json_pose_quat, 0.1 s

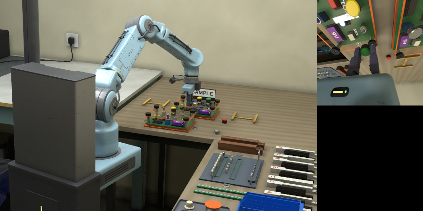R 676 -41 100, 0 0 -100, 97 23 0, 21. Base. Camera -1336 -1071 775, 82 49 -30, 52 -85 4
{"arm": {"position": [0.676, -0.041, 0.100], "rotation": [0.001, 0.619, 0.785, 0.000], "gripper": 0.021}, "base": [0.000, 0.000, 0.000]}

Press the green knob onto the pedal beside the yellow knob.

{"arm": {"position": [0.668, -0.019, 0.090], "rotation": [-0.001, 0.619, 0.785, 0.000], "gripper": 0.000}}
